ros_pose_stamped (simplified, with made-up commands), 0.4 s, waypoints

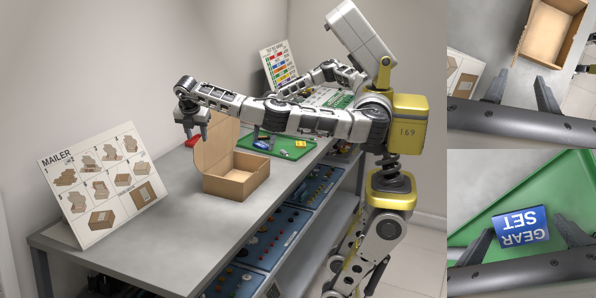R 497 -329 872, 11 14 -98, 78 -63 0, 102. L 604 235 1104, 0 -42 -91, -100 3 -1, 44. Base. Camera 69 1688 1699, 27 -88 -38, -96 -29 0
right_pose: {position: {x: 0.4971, y: -0.3292, z: 0.8718}, orientation: {x: -0.900, y: -0.428, z: -0.078, w: 0.038}}
right_gripper: {position: 0.1024}
left_pose: {position: {x: 0.6043, y: 0.2348, z: 1.1041}, orientation: {x: 0.681, y: -0.700, z: 0.152, w: 0.150}}
left_gripper: {position: 0.0441}
base: {forward: 0.0000, left: 0.0000, turn_left: 0.000}

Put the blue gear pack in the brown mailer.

right_pose: {position: {x: 0.4969, y: -0.3288, z: 0.8701}, orientation: {x: -0.900, y: -0.428, z: -0.079, w: 0.038}}
right_gripper: {position: 0.0690}
left_pose: {position: {x: 0.6044, y: 0.2340, z: 1.1034}, orientation: {x: 0.684, y: -0.698, z: 0.151, w: 0.148}}
base: {forward: -0.0002, left: 0.0001, turn_left: 0.001}
